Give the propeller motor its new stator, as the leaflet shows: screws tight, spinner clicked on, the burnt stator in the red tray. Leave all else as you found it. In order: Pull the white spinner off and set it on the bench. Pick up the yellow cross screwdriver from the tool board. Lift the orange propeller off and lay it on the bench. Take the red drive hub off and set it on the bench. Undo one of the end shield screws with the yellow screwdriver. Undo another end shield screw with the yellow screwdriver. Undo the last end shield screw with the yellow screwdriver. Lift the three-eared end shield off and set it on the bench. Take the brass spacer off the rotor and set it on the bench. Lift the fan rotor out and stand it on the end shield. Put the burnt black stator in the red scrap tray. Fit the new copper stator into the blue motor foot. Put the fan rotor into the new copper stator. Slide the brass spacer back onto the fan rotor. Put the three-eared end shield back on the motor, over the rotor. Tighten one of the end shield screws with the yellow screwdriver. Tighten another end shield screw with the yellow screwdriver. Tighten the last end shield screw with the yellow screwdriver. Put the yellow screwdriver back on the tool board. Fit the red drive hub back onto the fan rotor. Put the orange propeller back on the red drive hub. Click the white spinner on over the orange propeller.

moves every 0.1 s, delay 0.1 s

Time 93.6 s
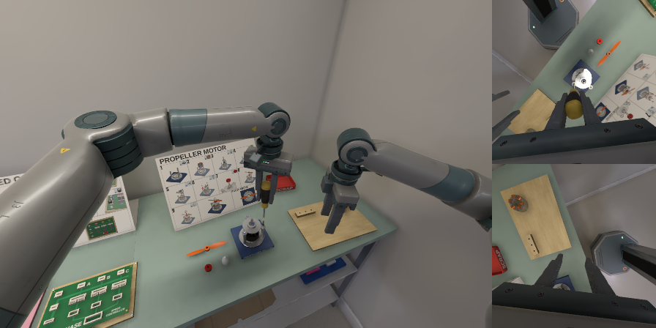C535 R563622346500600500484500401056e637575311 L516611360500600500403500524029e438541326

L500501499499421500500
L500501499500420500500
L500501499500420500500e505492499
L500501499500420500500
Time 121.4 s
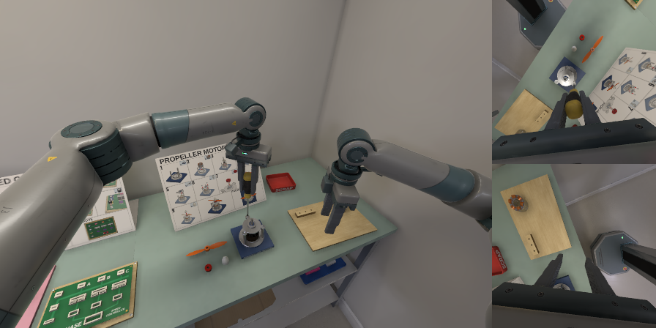C535 R563622345500600500484500401056e637575311 L502611371499600500405499530029e430545326

L500501499500424499500
L500501499500424499500
L500501499500424499500
L500501499500424500500
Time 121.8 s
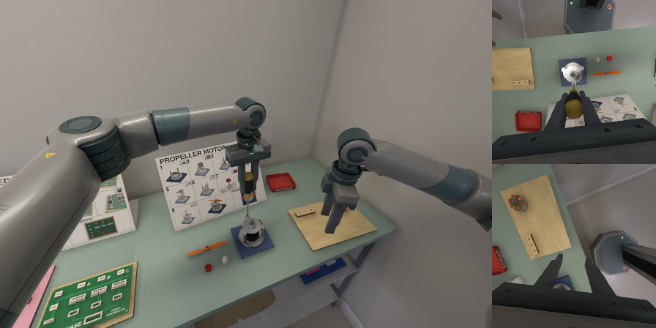C535 R563622346500600500484500401056e637575311 L502611371500600500413500450029e430543326

L500501499500424500500
L500501499500424500500
L499501499500424499500
L499501499500424499500
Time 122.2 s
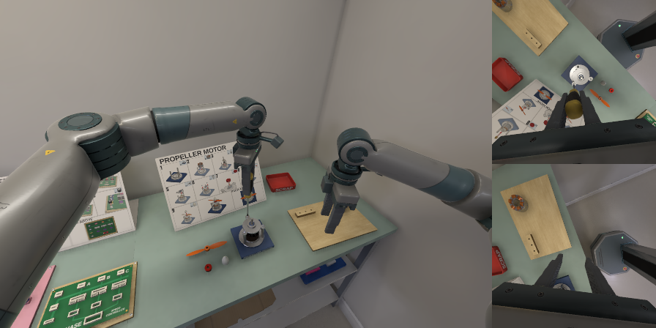C535 R563622346500600500484500401056e637575311 L502611372499600500478499402029e431541326

L499501499500424499500
L499501499500424500500
L499501499500424500500
L499501499500423500500e503492499
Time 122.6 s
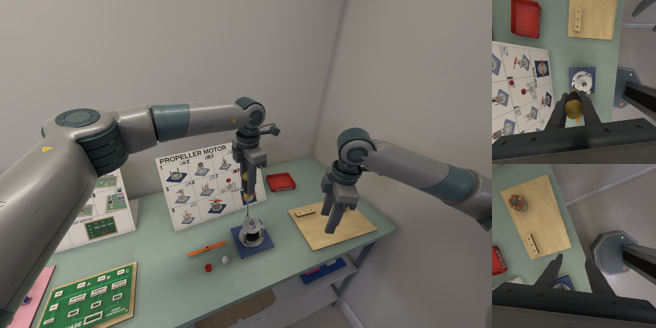C535 R563622346500600500484500401056e637575311 L502611372500600499558499418029e431540325

L499501499500423500500
L498501499500424500500
L498501498500424500500
L498501498501424500500
